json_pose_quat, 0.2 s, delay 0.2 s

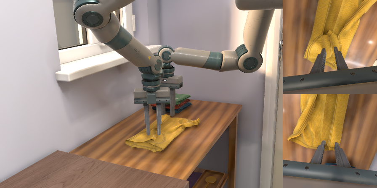R 475 -186 820, 0 0 -100, 100 0 0, 32. L 434 30 820, 0 0 -100, -91 -42 0, 28. Base. Camera -99 1024 1285, 48 -83 -27, -87 -49 -5
{"right": {"position": [0.475, -0.186, 0.820], "rotation": [0.001, 0.708, 0.706, 0.000], "gripper": 0.032}, "left": {"position": [0.434, 0.030, 0.820], "rotation": [0.002, 0.844, -0.536, 0.000], "gripper": 0.028}, "base": [0.000, 0.000, 0.000]}

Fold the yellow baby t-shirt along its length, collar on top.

{"right": {"position": [0.475, -0.186, 0.800], "rotation": [0.001, 0.708, 0.707, 0.001]}, "left": {"position": [0.434, 0.030, 0.801], "rotation": [0.002, 0.848, -0.531, -0.001]}}
